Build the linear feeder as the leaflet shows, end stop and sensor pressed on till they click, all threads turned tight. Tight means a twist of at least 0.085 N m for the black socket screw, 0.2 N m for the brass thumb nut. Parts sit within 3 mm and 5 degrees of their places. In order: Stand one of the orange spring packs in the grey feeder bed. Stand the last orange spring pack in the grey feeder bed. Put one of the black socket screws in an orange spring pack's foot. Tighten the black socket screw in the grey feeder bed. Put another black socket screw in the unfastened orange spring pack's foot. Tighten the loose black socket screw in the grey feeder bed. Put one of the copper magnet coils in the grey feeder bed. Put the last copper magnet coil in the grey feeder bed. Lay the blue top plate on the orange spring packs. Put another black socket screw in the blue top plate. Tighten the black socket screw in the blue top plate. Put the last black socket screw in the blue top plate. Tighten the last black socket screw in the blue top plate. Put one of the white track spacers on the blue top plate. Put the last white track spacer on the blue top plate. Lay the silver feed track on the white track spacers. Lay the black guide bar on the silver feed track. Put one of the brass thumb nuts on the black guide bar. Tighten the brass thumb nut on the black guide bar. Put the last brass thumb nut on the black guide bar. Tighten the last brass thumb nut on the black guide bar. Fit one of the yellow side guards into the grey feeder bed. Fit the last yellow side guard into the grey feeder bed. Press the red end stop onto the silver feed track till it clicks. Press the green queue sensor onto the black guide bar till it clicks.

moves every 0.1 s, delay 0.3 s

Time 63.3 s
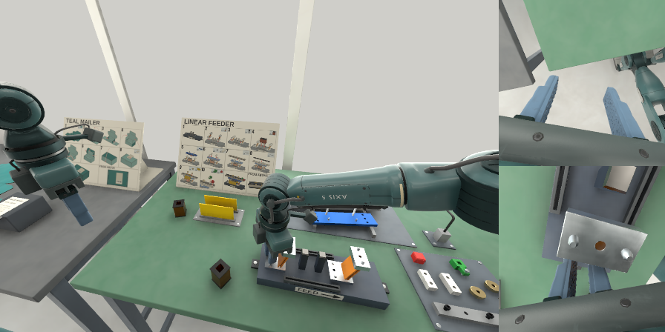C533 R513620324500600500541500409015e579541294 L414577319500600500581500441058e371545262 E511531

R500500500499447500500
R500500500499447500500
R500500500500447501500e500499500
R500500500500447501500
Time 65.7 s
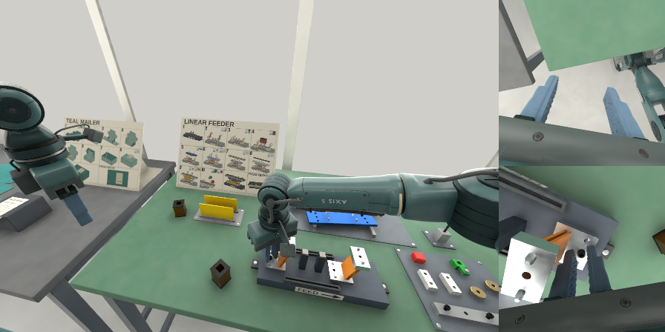C533 R513620324500600500415500447015e581547293 L414577319500600500581500441058e371545262 E511531

hold
hold
R500500500500501500486
hold
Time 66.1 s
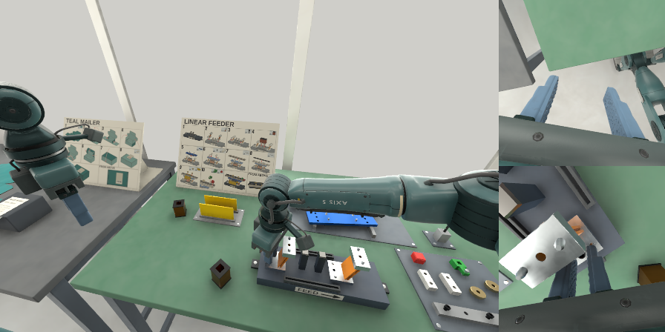C533 R513620324500600500443500418015e581548293 L414577319500600500581500441058e371545262 E511531

hold
hold
hold
hold
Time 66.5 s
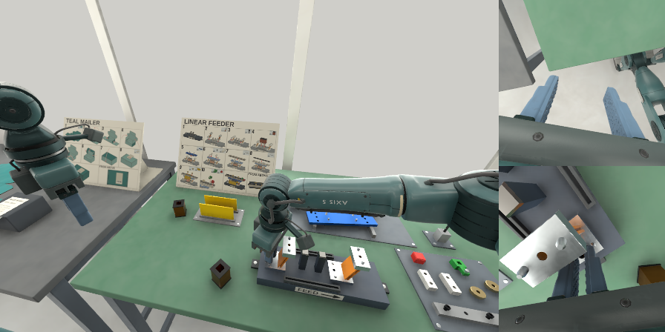C533 R513620324500600500443500418009e581547293 L414577319500600500581500441058e371545262 E511531

R500500500500523500500e499495500
R500500500500546500500
R500500500500553499500
R500500500500554499500
R500500500500554500500
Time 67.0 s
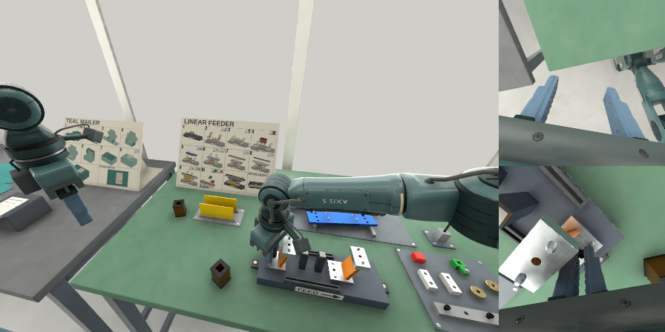C533 R513620324500600500425500434009e581546294 L414576319500600500580500441058e371545262 E511531

R500500500500554500500
R500500500500554499500
R499500500500554499500
R499500500501555500500
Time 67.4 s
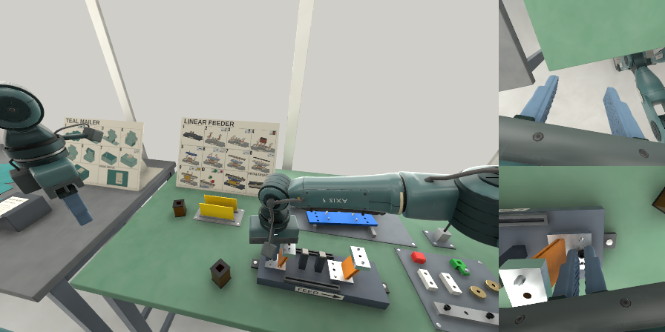C533 R514620324500600500400500509009e580546294 L414576319500600500581500441058e371545262 E511531

R500500500501555500500
R500500500500554500500
R499500500500554499500e498494500
R499500500500554499500
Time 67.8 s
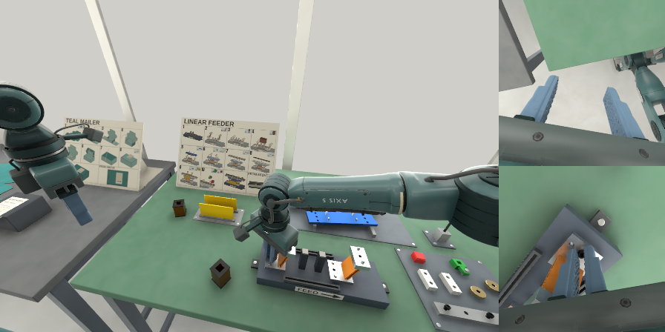C533 R513620324500600500440500580009e580546294 L414576319500600500581500441058e371545262 E511531

R499500500500555500500
R499500500500555500500
R499500500500554500500
R499499500501554500500
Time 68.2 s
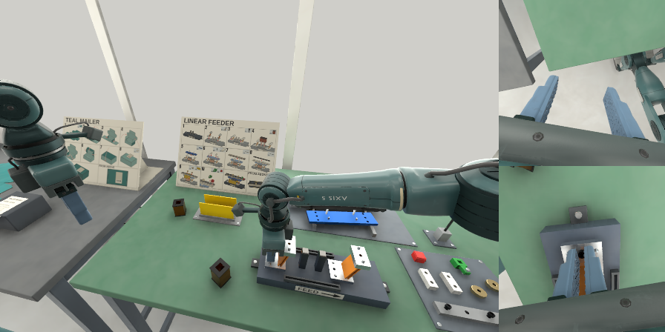C533 R514620324500600500518500598009e580543294 L414576319500600500581500441058e371545263 E511531

R500499500501554500500
R500499500500554500500
R500499500500555500500
R499499500500554499500
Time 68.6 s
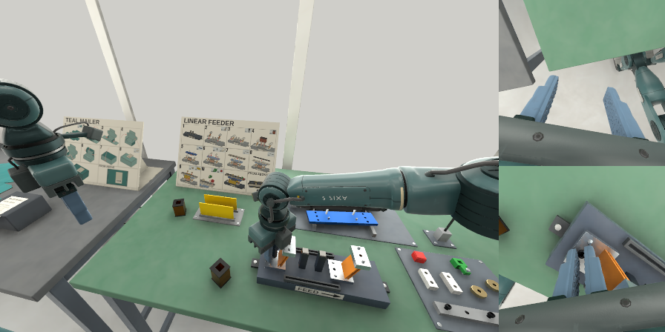C533 R513620323500600500585500553009e579543294 L414576319500600500581500441058e371545263 E511531

R500499500500554499500
R500499500501554500500
R500499500501554500500
R500499500500554499500e496494501
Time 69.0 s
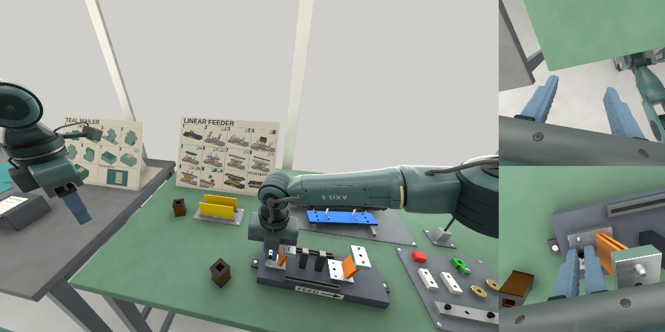C533 R513620323500600499597500474009e579542294 L414576319500600500581500441058e371545263 E511531

R499499500500555499500
R500499500500554500500
R500499500500550500500
R500499500500531500500
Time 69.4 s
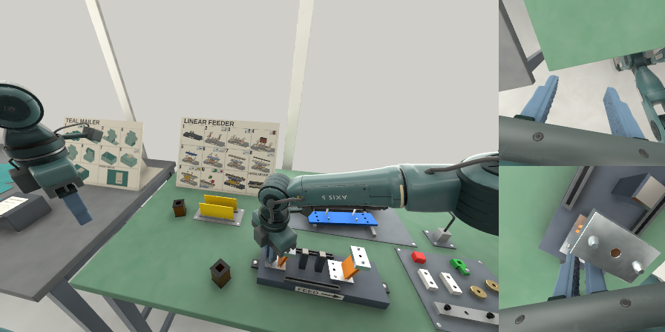C533 R514621323500600500546500411009e579541294 L414576318500600500580500441058e371546262 E511531

R500499500500511500510
R500499500500502500507
hold
hold
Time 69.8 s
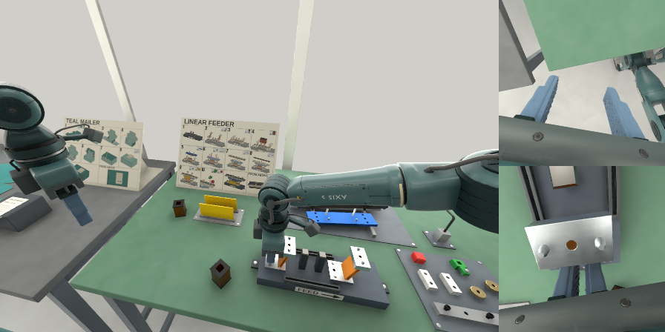C533 R514621324500600500490500401009e578540294 L414576318500600500580500441058e371545262 E511531

R500500500500496500500
R500500500500479500500
R500500500499461500500
R500500500499452500500
R500500500500451501500
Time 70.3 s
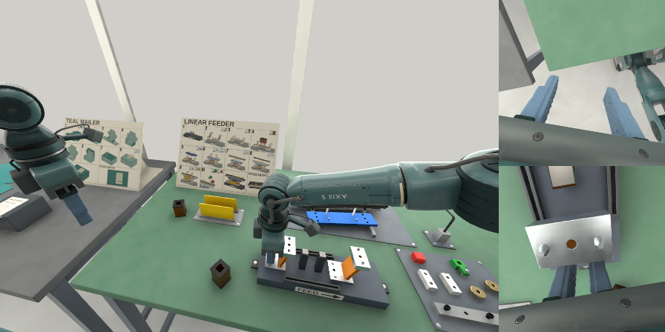C533 R513620324500600500491500400016e578540294 L414576319500600500581500441058e371545262 E511531

R500501500500451501500e500500500
R500501500500451500500
R500500500500451500500
R500500500500450500500
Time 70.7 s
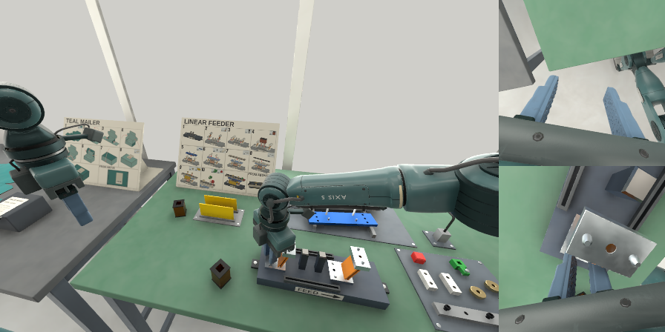C533 R513620324500600500554500416016e579542294 L414576319500600500581500441058e371545262 E511531

R500500500500450500500
R500500500500451501500
R500500500500452501500
R500500500500451500500
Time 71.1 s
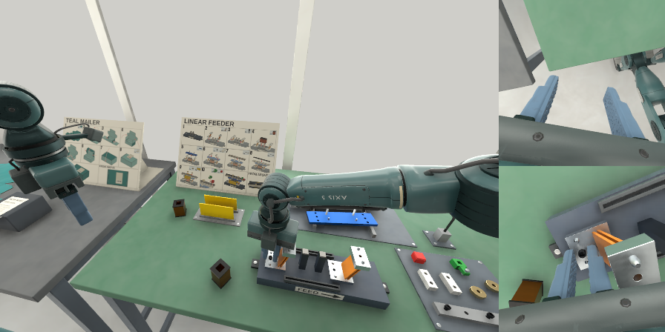C533 R513620324500600500597500476016e579542294 L414576319500600500581500441058e371545262 E511531

R500500500500450500500
R500500500500450500500
R500500500499451500500
R500500500499451500500e500500500
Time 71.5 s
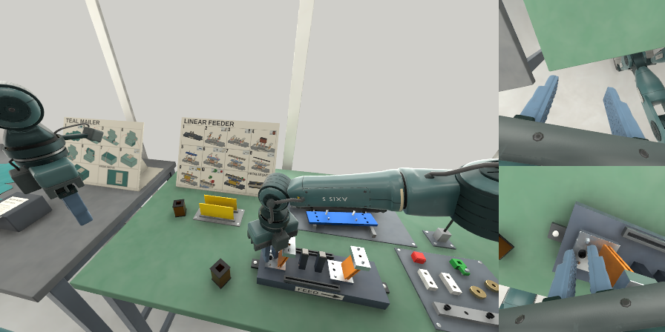C533 R513620324500600500588500548016e580544294 L414576319500600500581500441058e371545262 E511531

R500500500500451501500
R500500500500451501500
R500500500500451500500
R500500500500453500500
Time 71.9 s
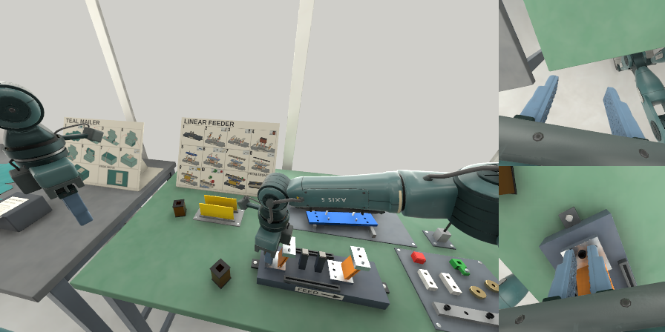C533 R513620324500600499530500595016e580545294 L414577319500600500581500441058e371545262 E511531

R500500500500464500500
R500500500500477500500
R500500500500489500500
hold
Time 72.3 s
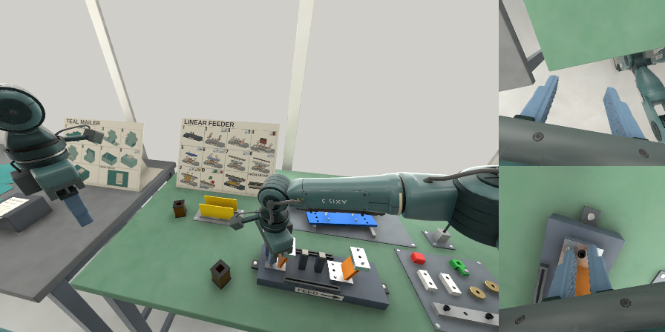C533 R513621324500600500458500591016e580546294 L414577318500600500581500441058e371546262 E511531

hold
R500500500499500500485
hold
R500500500500500500500
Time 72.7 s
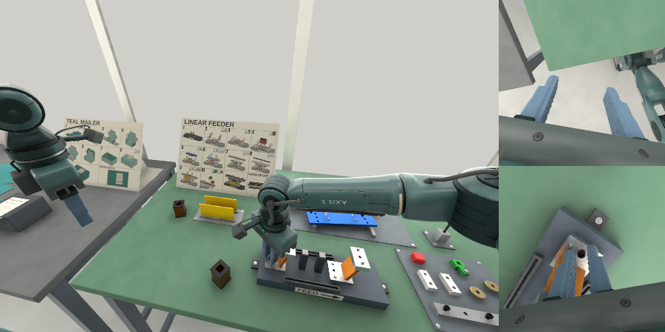C533 R513621324500600500440500580016e580546294 L414577319500600500581500441058e371546262 E511531

hold
hold
hold
R500500500500521500500
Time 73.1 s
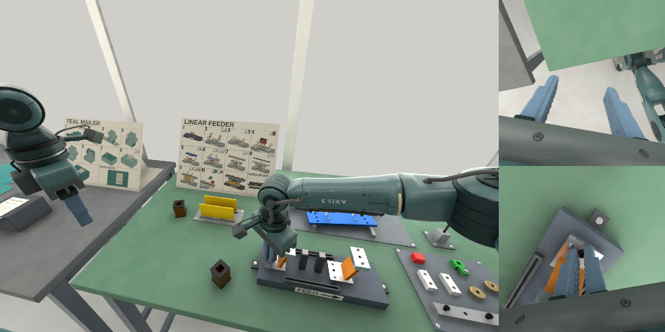C533 R513621324500600499440501580008e580546294 L414577319500600500581500441058e371546262 E511531

R500500500500541500500e499495500
R500500500501548500500
R500500500501548499500
R500500500500548499500
R500500500500549500500
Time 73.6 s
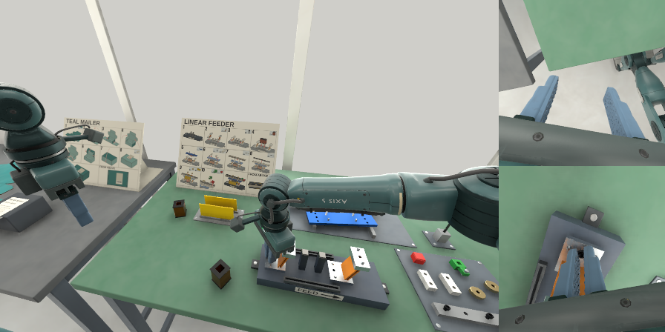C533 R513620324500600499467501594008e580545294 L414577319500600500580500441058e371545262 E511531

R500500500500549500500
R500500500500548500500
R500500500500548499500
R500500500500549499500
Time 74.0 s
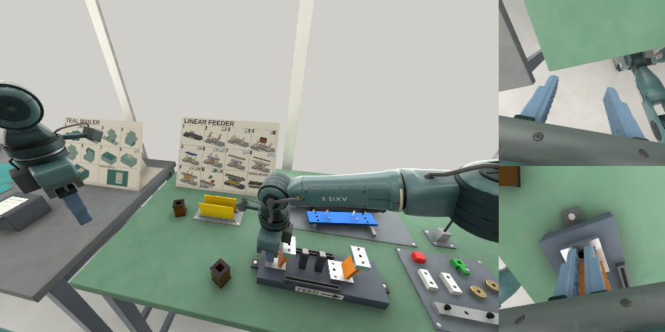C533 R514620324500600500539500592008e580544294 L414576319500600500581500441058e371545262 E511531

R500500500500549500500
R500500500501548500500
R500500500501548499500
R500500500500545499500
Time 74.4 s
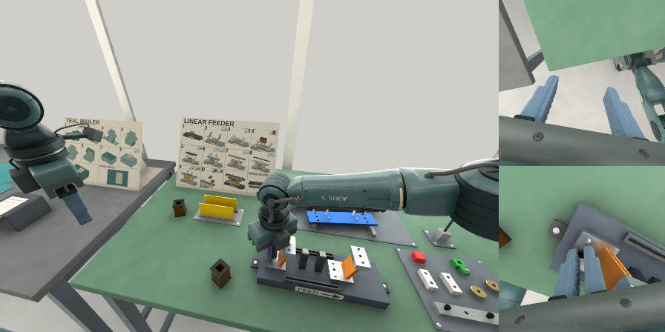C533 R514620324500600499591500542008e579543294 L414576319500600500580500441058e371545262 E511531

R499500500500528500500
R499500500500510500500
hold
hold
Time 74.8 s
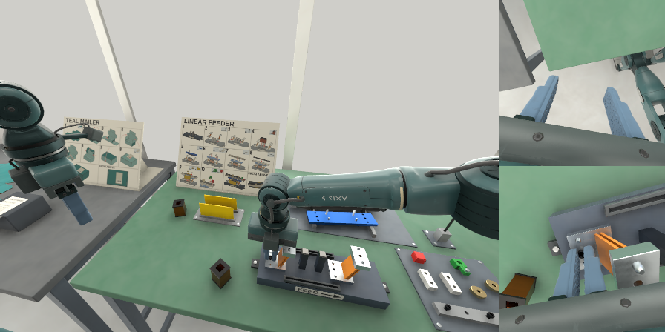C533 R514620324500600500596500472008e579543294 L414576319500600500581500441058e371545262 E511531

R500500500500500500510
R499500500500500500507
R500500500
hold
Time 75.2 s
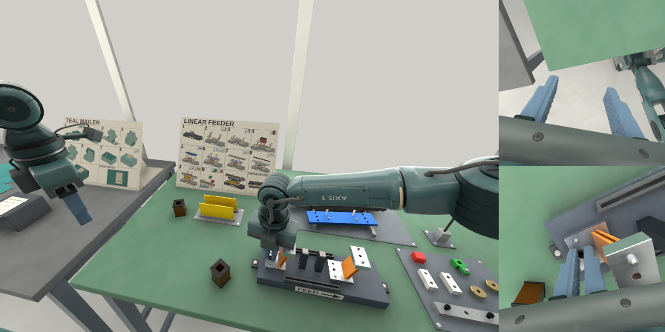C533 R514620324500600500593500463008e579543294 L414576319500600500581500441058e371545262 E511531

R500500500500496500500
R500500500500477501500e500498500
R500500500500457501500
R500500500500448500500
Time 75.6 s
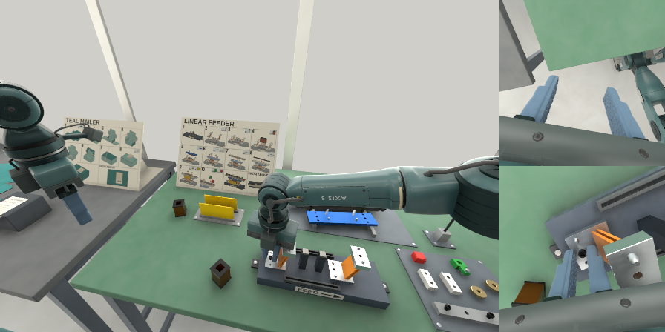C533 R513620324500600500593500463015e579543294 L414576319500600500581500441058e371545262 E511531

R500500500500451500500
R500501500500469500500
R501503500
hold
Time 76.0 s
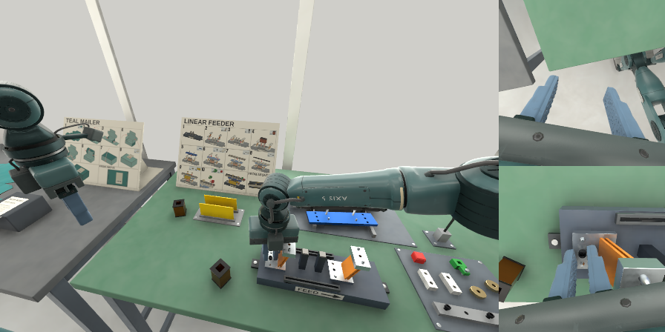C533 R513620324500600500599500517015e579543294 L414576319500600500581500441058e371545262 E511531

hold
R500500500500500500486
hold
hold
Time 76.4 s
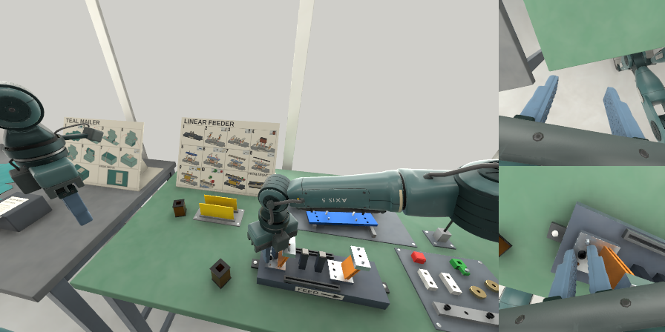C533 R514621324500600500590500543015e579544294 L414576319500600500581500441058e371545262 E511531

hold
R500500500500503500500
R500500500500518500500
R500500500500533500500
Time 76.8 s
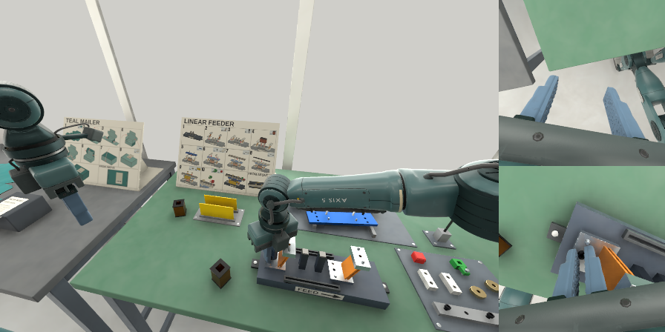C533 R514621324500600500590500543009e579544294 L414576319500600500581500441058e371545262 E511531

R500500500500540500500
R500500500500541500500
R500500500500541500500
R499500500500541500500
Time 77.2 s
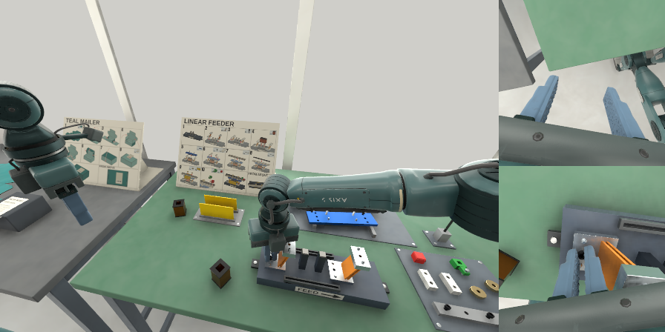C533 R514621324500600500599500510009e580544294 L414576319500600500581500441058e371545262 E511531

R499500500500541500500e498493500
R499500500500538500500
R500500500500524499500
hold
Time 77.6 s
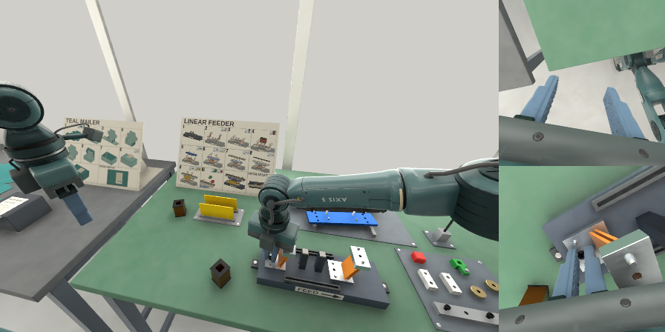C533 R513621324500600500586500450009e579543294 L414576319500600500581500441058e371545262 E511531

hold
hold
R499500500500500500510
R499500500500500500506
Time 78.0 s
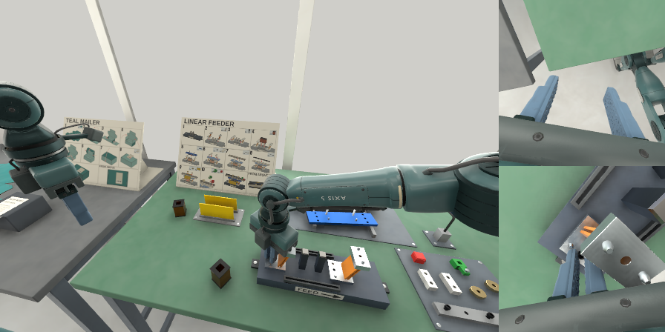C533 R514621324500600500569500427009e579541294 L414576319500600500581500441058e371545262 E511531

hold
hold
R501500500500491500500
R500500500500474501500
R500500500500463501500
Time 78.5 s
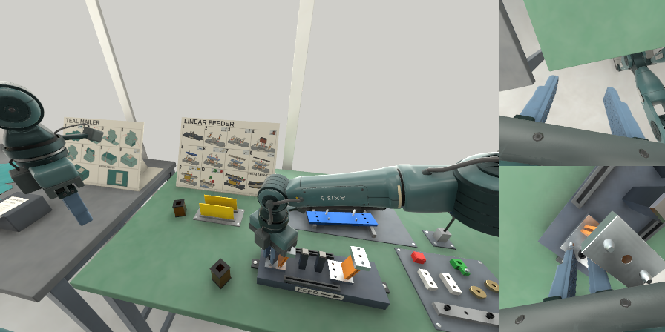C533 R513621324500600500569500427015e578541294 L414576319500600500581500441058e371545262 E511531

R501500500500460500500
R500500500500459500500
R500500500500459500500
R500500500500459500500
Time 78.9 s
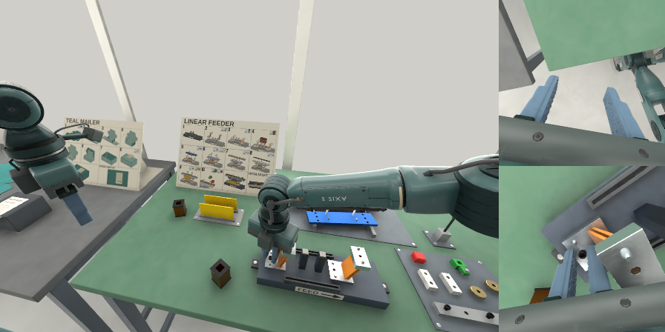C533 R513621324500600500589500454015e579542294 L414576319500600500581500441058e371545262 E511531

R500500500499459500500
R500500500499468500500
R500500500500485500500
hold
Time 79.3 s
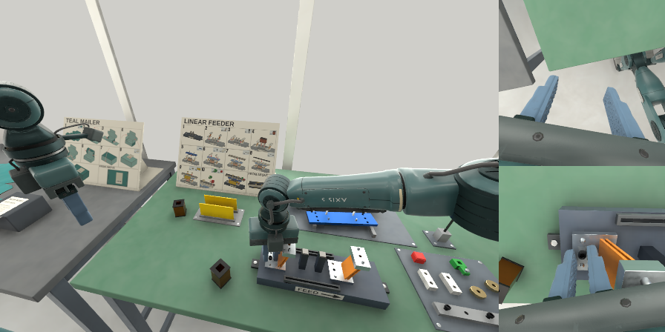C533 R513621324500600500599500515015e579543294 L414576319500600500581500441058e371545262 E511531

hold
R500500500500500500485
hold
hold
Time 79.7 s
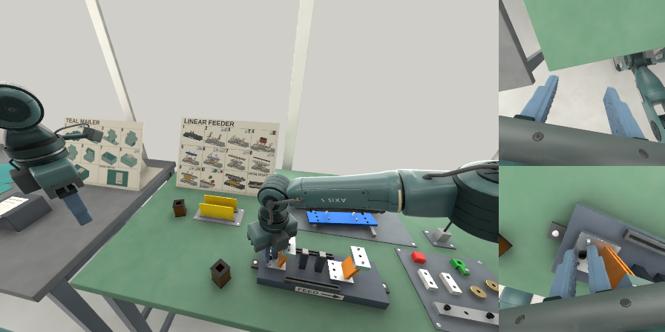C533 R513621324500600500590500543015e579544294 L414576319500600500581500441058e371545262 E511531

hold
R500500500500503500500
R500500500500517500500
R500500500500532500500
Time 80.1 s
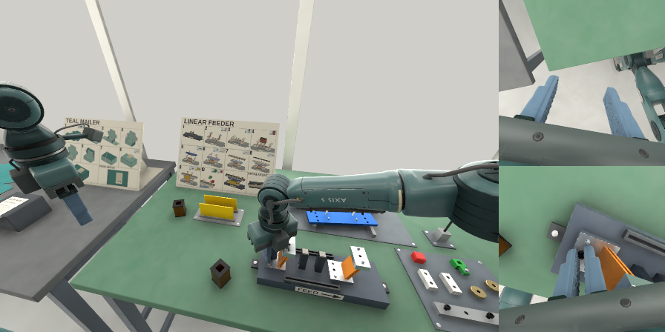C533 R513621324500600500590500543008e579544294 L414576319500600500581500441058e371545262 E511531

R500500500500539500500
R500500500500540500500
R500500500500541500500e499495500
R499500500500538500500
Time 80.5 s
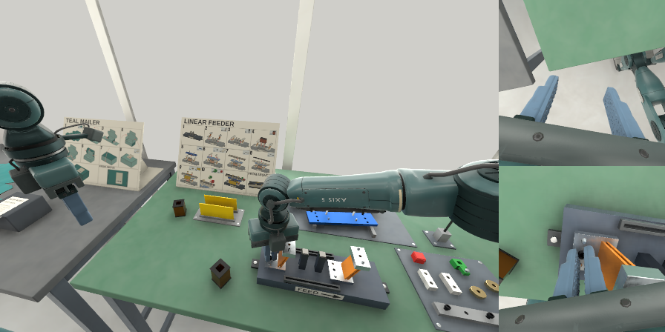C533 R514621324500600500599500512008e579544294 L414576319500600500581500441058e371545262 E511531

R499500500500523499500
R499500500500508499500
hold
hold
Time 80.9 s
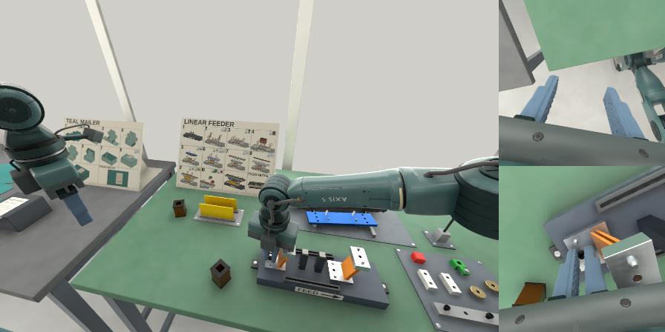C533 R513621324500600499591500458009e579543294 L414577319500600500581500441058e371545262 E511531

R500500500500500500510
R500500500500500500509
hold
hold
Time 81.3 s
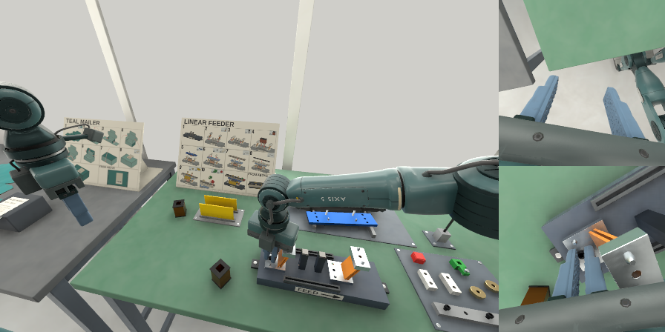C533 R513621324500600499589500455009e579543294 L414577319500600500581500441058e371545262 E511531

R500497500
R500490500
R500479500
R500467500
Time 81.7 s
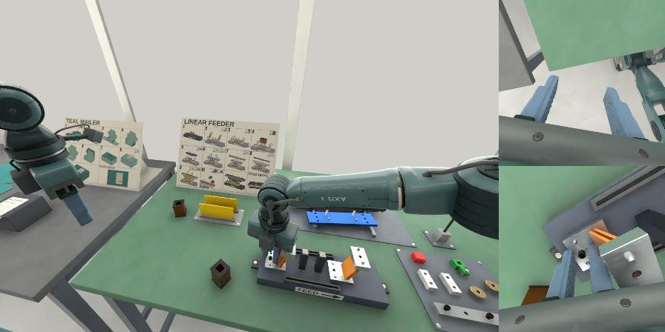C533 R514621324500600499589500455018e579543294 L414577319500600500581500441058e371545262 E511531

R500461500
R500462500
R508469498500497501500
R521476494500492501500
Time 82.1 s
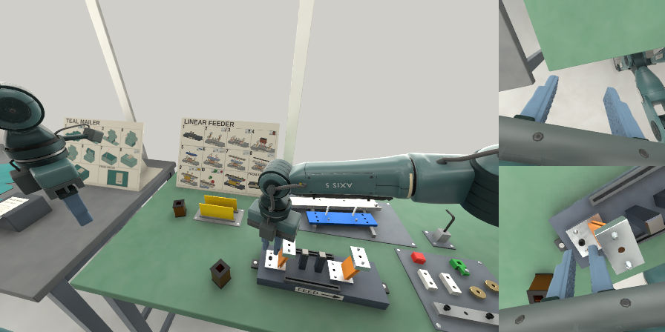C533 R514610324500600500589500455018e580538293 L414577319500600500581500441058e371545262 E511531

R534483491500486500500
R544489488500482500500
R549494487499481500500
R551498486499480500500
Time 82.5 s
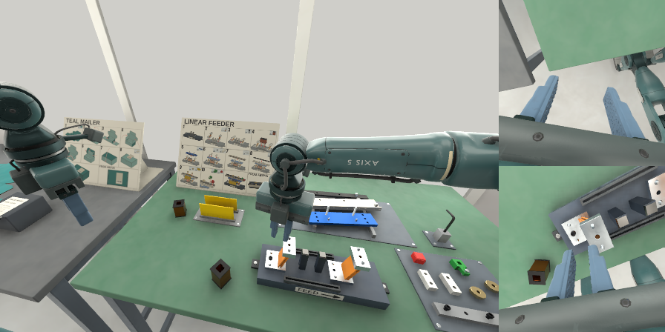C533 R520597322500600500593500463018e586531290 L414577319500600500580500441058e371545262 E511531

R551501486500480500505
R551503486500480500500e537503467
R551505486499480500500
R551506487499480500500
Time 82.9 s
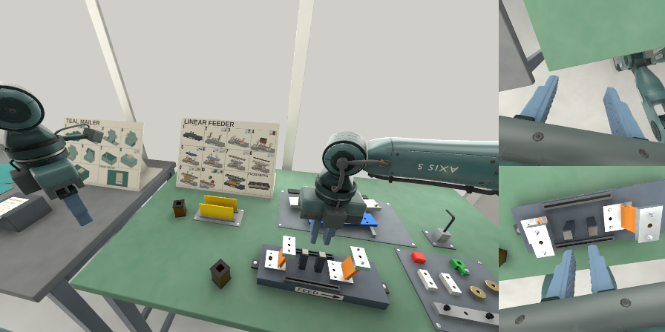C533 R542595316499600500600501492018e604531279 L414577319500600500581500441058e371545262 E511531

R551508487500480500500
R550509487500479500500
R550511486500480500500
R550514486500480500500
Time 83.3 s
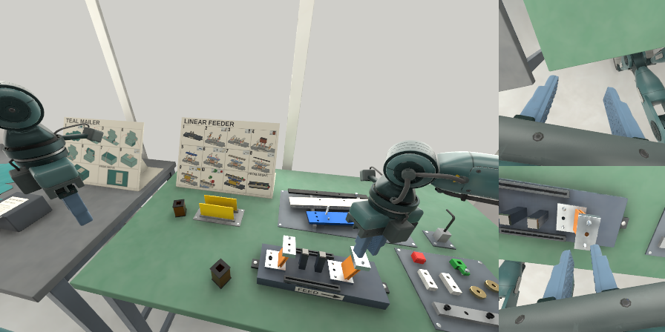C533 R564597311499600500598501522023e620534264 L414576319500600500581500441058e371545262 E511531

R549517487500480499500e515509463
R548520487500481499500
R544522489500482500500
R540526489500484500500
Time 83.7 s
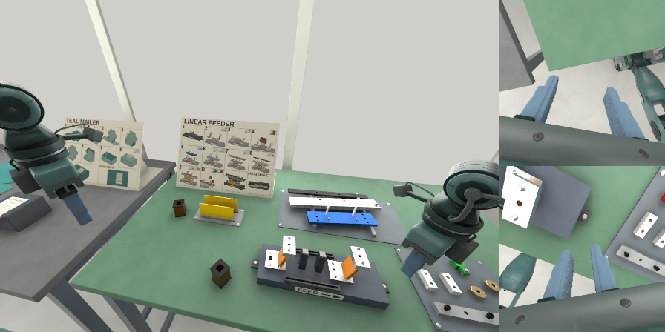C533 R587602305499600500586501551023e631540246 L414576319500600500581500441058e371545262 E511531

R532527491500487500500
R522527494500491500500
R512522497500495499500
R505516499
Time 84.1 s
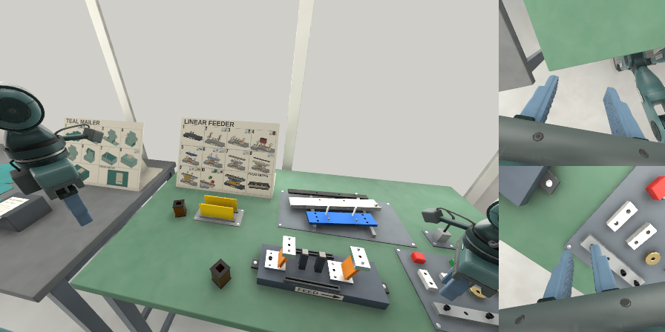C533 R606613300500600500571500571023e634544232 L414577319500600500581500441058e371545262 E511531

R501509500500499500500
hold
hold
hold
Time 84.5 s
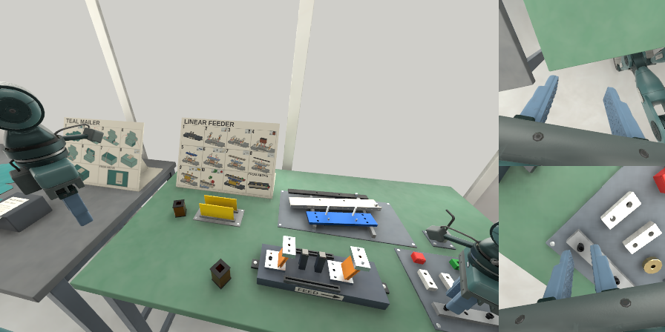C533 R610622299500600499565500576023e635547230 L414577319500600500581500441058e371545262 E511531

hold
R499504499
R499508499
R499509499
R500507500
R500504500
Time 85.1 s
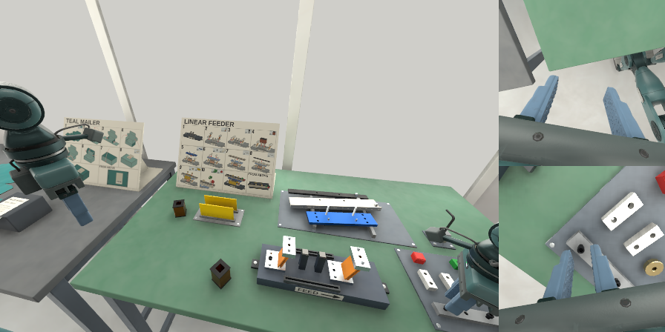C533 R610623298500600499565500576023e635547230 L414577319500600500581500441058e371545262 E511531

hold
hold
R500500500500500500477
hold
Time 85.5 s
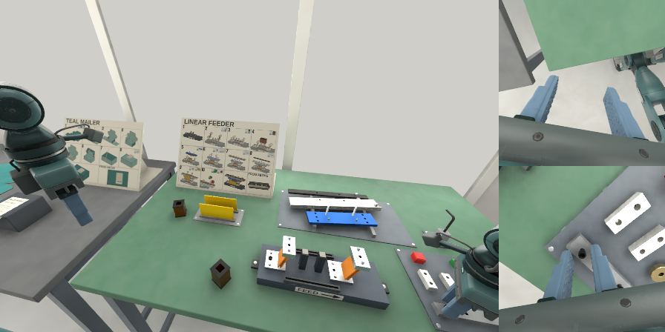C533 R610626298500600499565501576023e635548231 L414577319500600500581500441058e371545262 E511531

hold
hold
hold
hold
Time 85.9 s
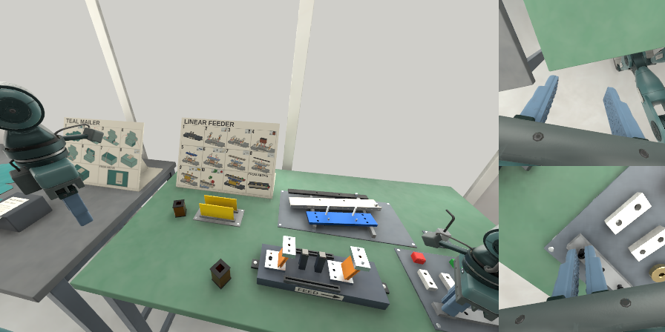C533 R610626298500600499565501576008e635548231 L414577319500600500581500441058e371545262 E511531

R500494500
R500487500500499500500
R497481501500497500500
R493477502500494500500
